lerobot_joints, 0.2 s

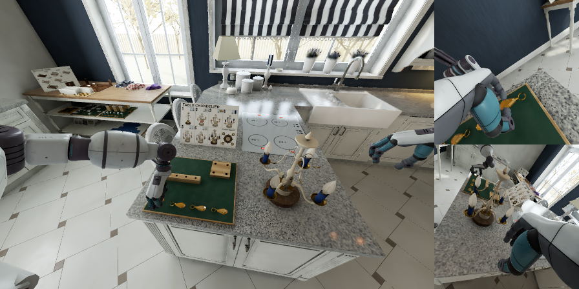R joints 79 70 -62 74 115 -81 -67, 666 -556 278, 0 0 -100, 38 93 -1, 46, tips 21 25 153, 30 91 154, 6 92 154. L joints 90 62 -111 106 105 -89 -135, 430 365 37, -1 0 -100, 100 7 -1, 11, tips 24 -35 133, 26 -78 135, 9 -55 85. Torso joints 555. Base. Head 13 40. Camera 130 19 696, 75 17 -64, 22 -98 0
{"right_j1.pos": 78.6, "right_j2.pos": 70.1, "right_j3.pos": -61.9, "right_j4.pos": 74.3, "right_j5.pos": 114.5, "right_j6.pos": -80.5, "right_j7.pos": -67.0, "right_grip.pos": 39, "right_thumb_x.pos": 21.2, "right_thumb_y.pos": 24.8, "right_thumb_z.pos": 153.3, "right_index_x.pos": 29.5, "right_index_y.pos": 91.5, "right_index_z.pos": 154.5, "right_middle_x.pos": 5.7, "right_middle_y.pos": 91.7, "right_middle_z.pos": 154.3, "left_j1.pos": 90.2, "left_j2.pos": 62.4, "left_j3.pos": -110.6, "left_j4.pos": 106.4, "left_j5.pos": 105.0, "left_j6.pos": -88.7, "left_j7.pos": -135.2, "left_grip.pos": 10, "left_thumb_x.pos": 24.1, "left_thumb_y.pos": -34.5, "left_thumb_z.pos": 132.8, "left_index_x.pos": 26.2, "left_index_y.pos": -77.9, "left_index_z.pos": 135.1, "left_middle_x.pos": 8.8, "left_middle_y.pos": -54.9, "left_middle_z.pos": 84.5, "t1.pos": 555.3, "forward.pos": 0.0, "left.pos": 0.0, "turn_left.pos": 0.0, "pan.pos": 12.6, "tilt.pos": 39.5}

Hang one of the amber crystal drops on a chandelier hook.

{"right_j1.pos": 78.6, "right_j2.pos": 70.1, "right_j3.pos": -61.9, "right_j4.pos": 74.3, "right_j5.pos": 114.6, "right_j6.pos": -80.6, "right_j7.pos": -67.0, "right_grip.pos": 39, "right_thumb_x.pos": 21.1, "right_thumb_y.pos": 24.9, "right_thumb_z.pos": 153.3, "right_index_x.pos": 29.5, "right_index_y.pos": 90.8, "right_index_z.pos": 154.7, "right_middle_x.pos": 5.8, "right_middle_y.pos": 91.8, "right_middle_z.pos": 154.3, "left_j1.pos": 90.4, "left_j2.pos": 62.3, "left_j3.pos": -110.0, "left_j4.pos": 107.8, "left_j5.pos": 106.1, "left_j6.pos": -88.5, "left_j7.pos": -131.2, "left_grip.pos": 8, "left_thumb_x.pos": 24.2, "left_thumb_y.pos": -35.1, "left_thumb_z.pos": 132.4, "left_index_x.pos": 26.3, "left_index_y.pos": -75.9, "left_index_z.pos": 134.4, "left_middle_x.pos": 8.8, "left_middle_y.pos": -54.9, "left_middle_z.pos": 84.7, "t1.pos": 555.4, "forward.pos": -0.2, "left.pos": -0.1, "turn_left.pos": 0.0, "pan.pos": 12.4, "tilt.pos": 39.5}
